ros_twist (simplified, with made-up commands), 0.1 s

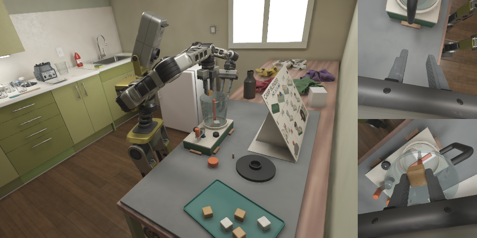R 399 12 1194, 0 0 -100, 60 80 -1, 29. L 459 189 1127, -14 -49 -86, -96 28 0, 33. Base. Camera 620 -995 1589, -34 82 -47, 94 32 -12

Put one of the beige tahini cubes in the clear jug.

right_twist: {linear: {x: 0.000, y: -0.002, z: -0.214}, angular: {x: 0.00, y: 0.00, z: 0.00}}
right_gripper: {position: 0.027}
left_twist: {linear: {x: 0.000, y: 0.000, z: 0.000}, angular: {x: 0.00, y: 0.00, z: 0.00}}
left_gripper: {position: 0.033}
cmd_vel: {linear: {x: 0.000, y: 0.000}, angular: {z: 0.00}}
